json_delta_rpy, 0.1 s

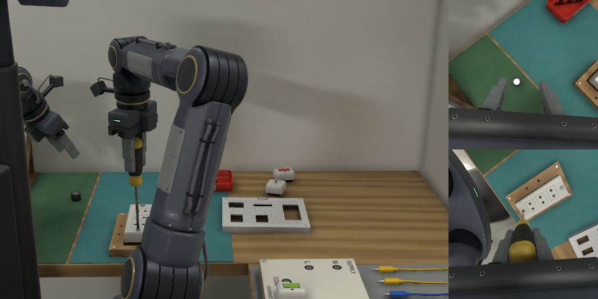R 351 -18 202, 0 0 -100, 99 -12 0, 29. L 509 239 143, 49 -25 -84, -45 -89 0, 50. Base. Camera -839 -609 726, 89 30 -35, 32 -95 0

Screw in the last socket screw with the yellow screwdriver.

{"right": {"position": {"x": 0.1, "y": 0.0, "z": 4.0}, "rotation": {"roll": 0.1, "pitch": 0.0, "yaw": 1.9}, "grip": 0.00}}
